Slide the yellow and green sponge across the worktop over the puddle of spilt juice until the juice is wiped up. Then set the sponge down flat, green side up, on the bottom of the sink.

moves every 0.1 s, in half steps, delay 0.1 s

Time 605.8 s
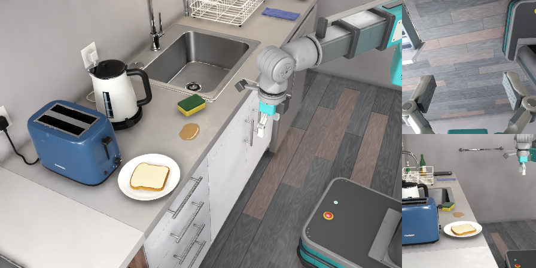C541 R536666447500600500558500581070e558617459

hold
R496500507500496500500
R490500521500488500500
R478500544500480500500
R466500568500472500500
R457500584500470500500
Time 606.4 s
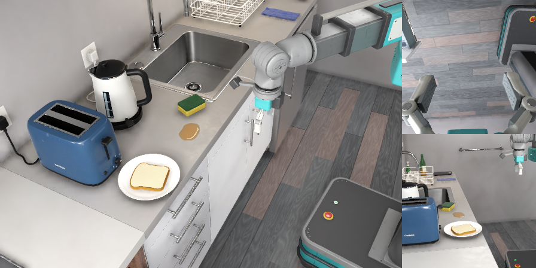C541 R533666454500600500549500587070e556617463

R452500593500470500500
R451500597500470500500
R451500597500470500500
R449500596502470501500
R448500598502468501500
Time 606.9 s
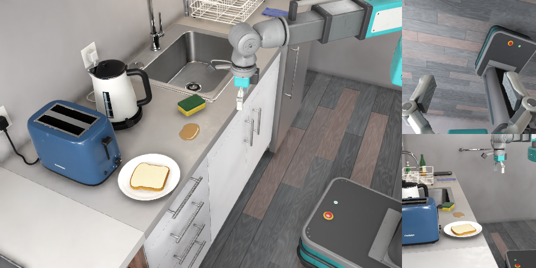C541 R520666480500600500522500598070e545617484

R450500599502468501500
R451500597502470501500
R451500597502470501500
R449500596500470500500
R449500596500470500500
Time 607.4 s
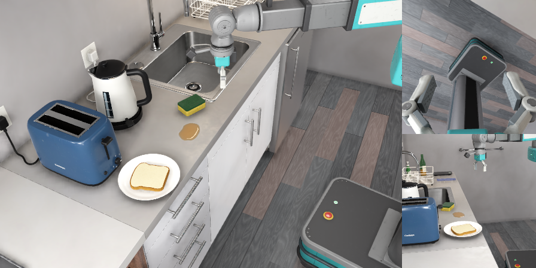C541 R506666507500600500493500600070e532617507

R451500597503470500500
R451500597503470500500
R451500597500468500500
R451500597500468500500
R451500597502470501500
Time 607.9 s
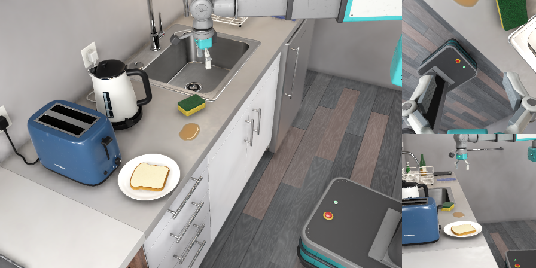C541 R493666533500600500464501593070e519617530

R452500593502470501500
R454500587502470501500
R464500569500472500500
R477500546500478500500
R489500522502486501500
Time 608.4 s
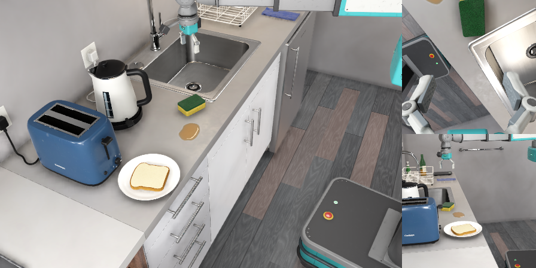C541 R481666556500600500441501580070e506617551

R496500507
hold
hold
hold
R500506500e500506500
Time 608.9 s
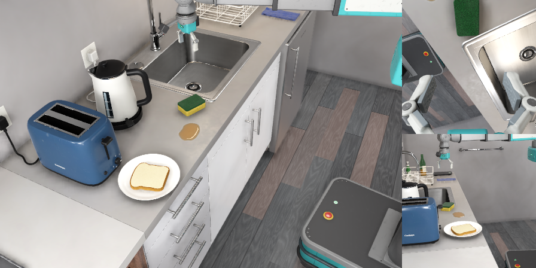C541 R480666558500600500437500578070e505617553

R500516500e500516500
R500528500e500528500
R500536500e500538500
R500546500e500540500
R500554500e500544500
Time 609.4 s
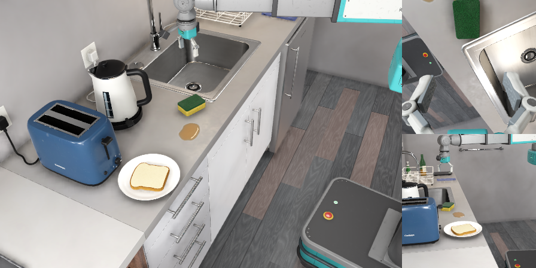C541 R480673558500600500437499578070e505623553

R500558500e500544500
R501558498e500544500
R501556498e500544500
R500556500e500544500
R500558500e499544502
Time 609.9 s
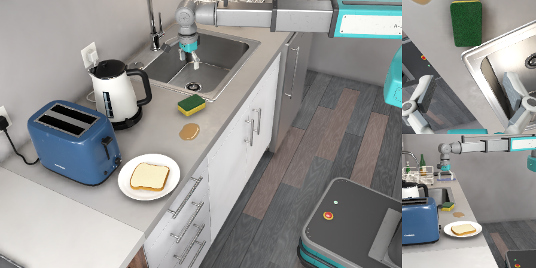C541 R480685557500600500437500578070e505635553

R502558501e499544502
R500556500e500544500
R500556500e497544500
R500558500e500544500
R500558500e500544500
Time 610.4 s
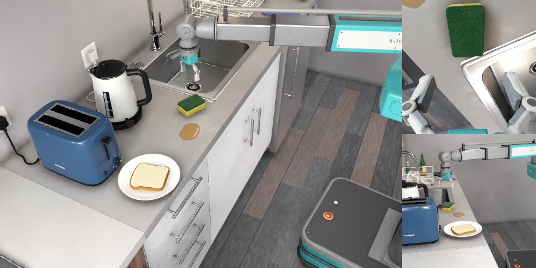C541 R480698558500600500437500578070e505648553

R500558500e500544500
R500556500e500544500
R500556500e500544500
R500556500e500544500
R500554500e500544500
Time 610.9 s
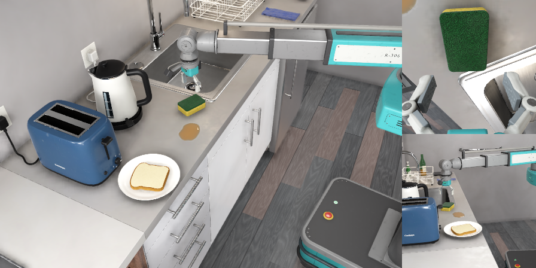C541 R480710558500600500437499578070e505660553

R500546500e500544500
R500536500e500536500
R500518500e500520500
hold
hold
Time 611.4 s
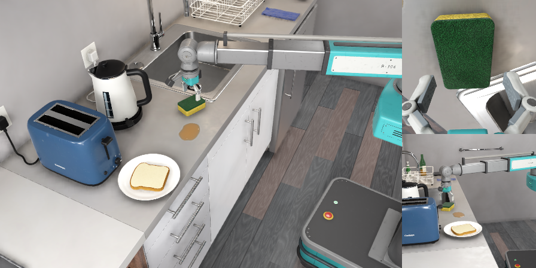C541 R480719558500600500437499578070e505670553

hold
hold
R501500496
R501500490500502500500
hold
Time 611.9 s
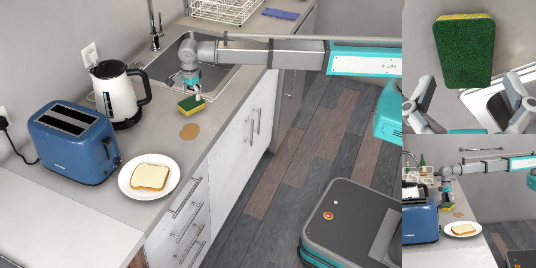C541 R480719557500600500438499578070e505670553

hold
hold
R500506500
R501518498e500518500
R500534500e500532500
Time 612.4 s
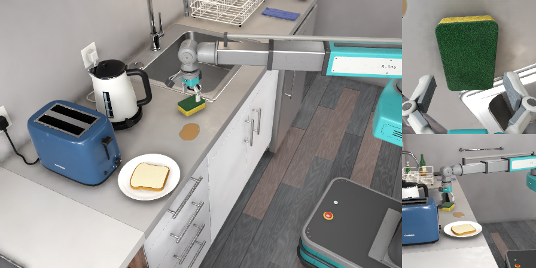C541 R480720556500600500438499579070e505670552

R500542500e499542502
R500540500e499540502
R500524500e500526500
R500508500
hold
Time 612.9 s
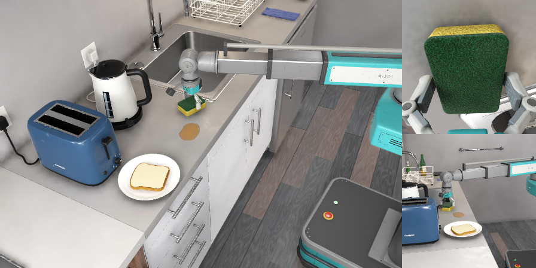C541 R480728556500600500438500579070e505679552

hold
hold
R500500500500500500480
hold
hold
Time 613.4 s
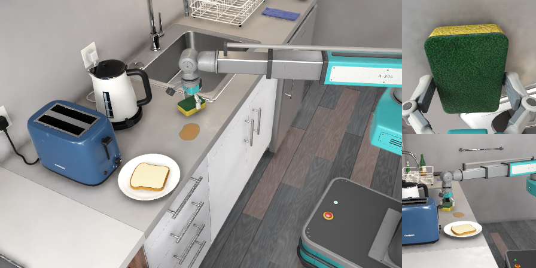C541 R480728556500600500438499579068e505679552

hold
hold
R500502500500500500493
hold
R498500487500500500490
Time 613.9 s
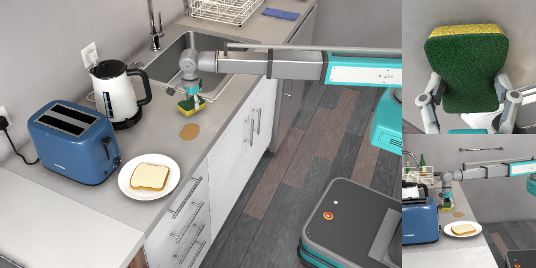C541 R480728556500600500438499579050e505679552

R493500471
R489500448500500500504
R486502427
R488500419
R491500418498500499496
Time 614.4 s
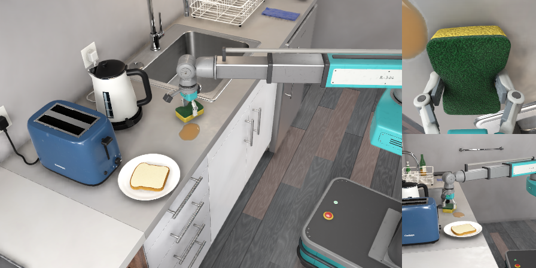C541 R478728544499600501438499579053e503679543

R494500418
R495500417
R496500415
R496500418
R503500429
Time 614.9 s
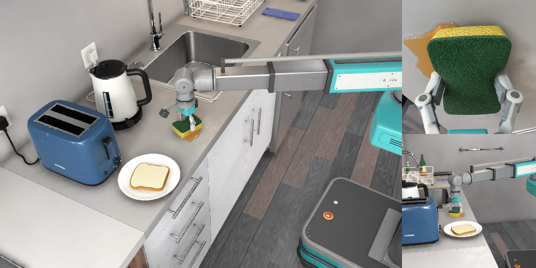C541 R477728523500600501438500579051e501679525

R513500442500500500496
R523500470500500500509
R531500498
R528500532
R516500558498500499507
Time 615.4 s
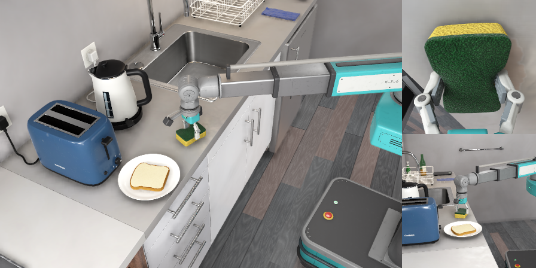C541 R482728515500600501438499579052e505679515

R506500573
R500500579500500500500
R499500581
R495500583
R492500583
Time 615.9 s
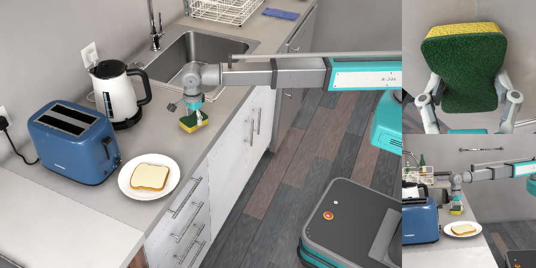C541 R483728535500600500438500579051e507679531

R489500580
R489500565
R489500546
R492500525
hold
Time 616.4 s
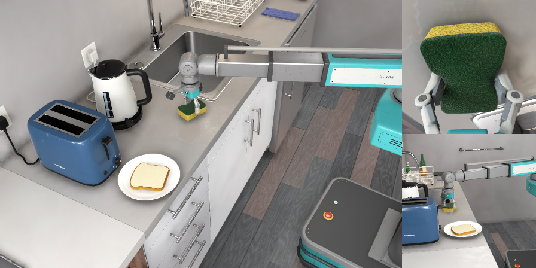C541 R481728551500600500438500579051e505679547

hold
hold
R500496503
R500484503e502484501
R499470502e500470500
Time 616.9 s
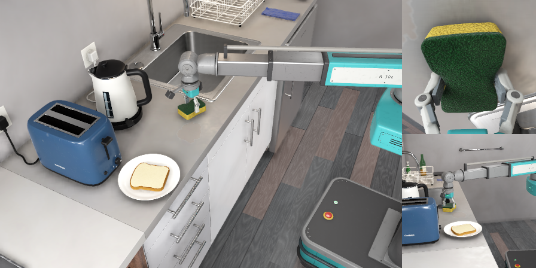C541 R480728551500600500438500579051e505679548

R500462500e501462498
R501466498500500500490e501468498
R500482500
R500496500500500500510
R500502500500500500505
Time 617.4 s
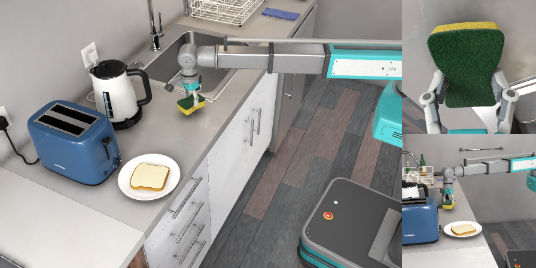C541 R480720551500600500438500579044e505672548

hold
hold
hold
hold
R501500514
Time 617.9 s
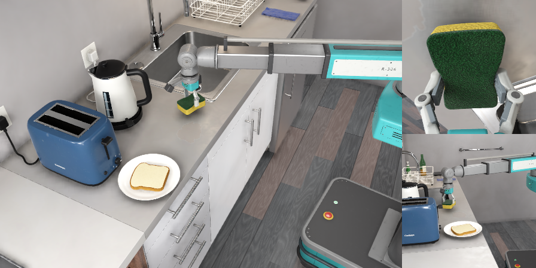C541 R480721551500600500438500579051e505672548

R502500531
R505500559
R508500583
R511500601
R511500607
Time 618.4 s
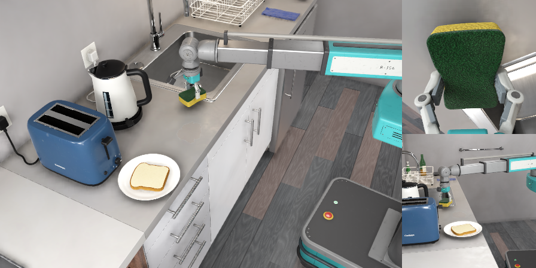C541 R482721566500600500438500579051e505672558

R510500608
R509500610
R509500610
R510500608
R511500601502500501500
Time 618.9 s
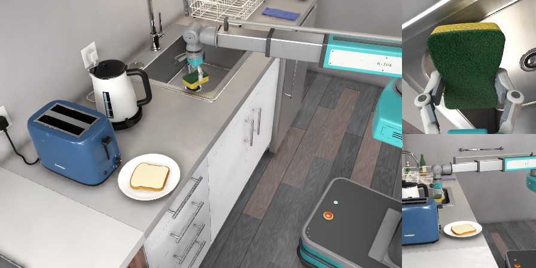C541 R484721596500600500438500579051e507672585

R509500592
R507500566
R503500542
R503500518
hold
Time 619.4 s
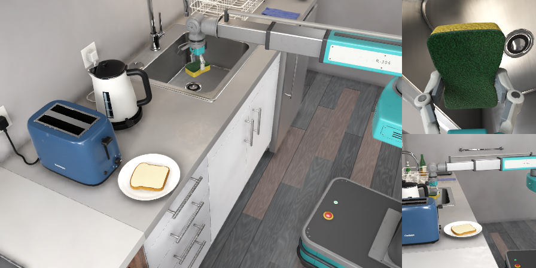C541 R486721615500600500438500579051e508672603

hold
hold
hold
R500506500e498506499
R500516500e498516499
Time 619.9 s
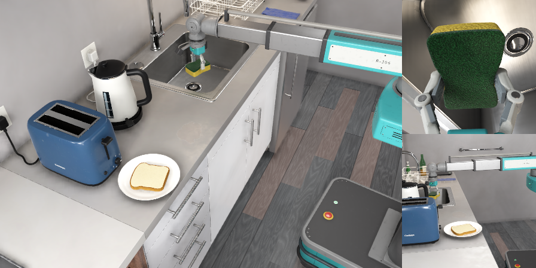C541 R486721615500600500438500579051e509672604

R500528500e500528500
R500538500e500538500
R500546500e500542500
R500554500e500544500
R500556500e500544500
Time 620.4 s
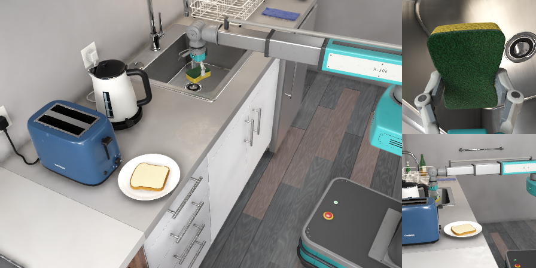C541 R486730615500600500438500579051e509680604

R500558500e500544500
R500556500e500544500
R500556500e500544500
R500558500e500544500
R500556500e500544500
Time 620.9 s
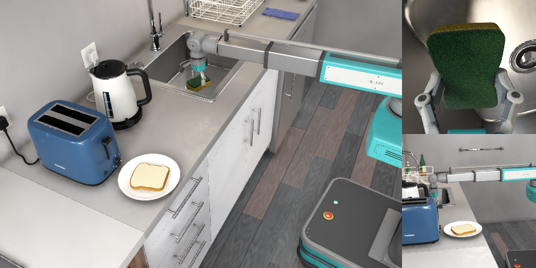C541 R486743615500600500438500579051e508693604

R501556498e500544500
R501556498e500544500
R500558500e500544500
R500558500e499544502
R500556500e500544500
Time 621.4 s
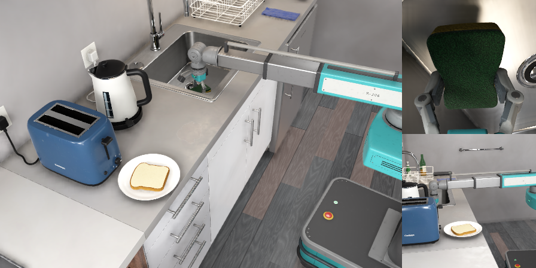C541 R486755615500600500438500579051e509705604

R500556500e500544500
R500556500e500544500
R500552500e500544500
R500542500e500542500
R500528500e500528500
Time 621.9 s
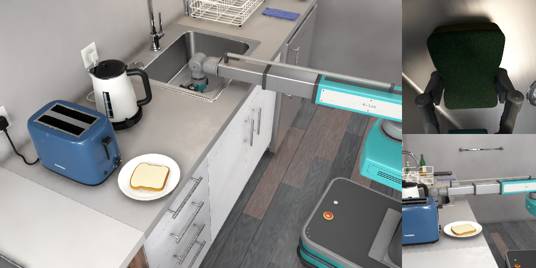C541 R486768615500600500438500579051e508718604

hold
R500500500500500500497
hold
hold
hold
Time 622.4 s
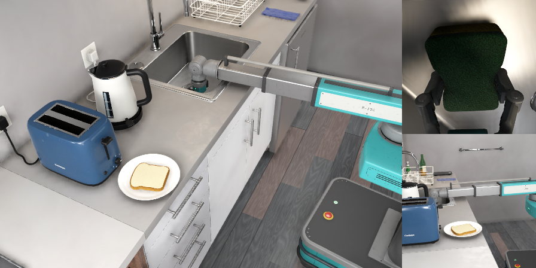C541 R486770615500600500438500579051e508721604

hold
R500500500500500500519
hold
hold
hold
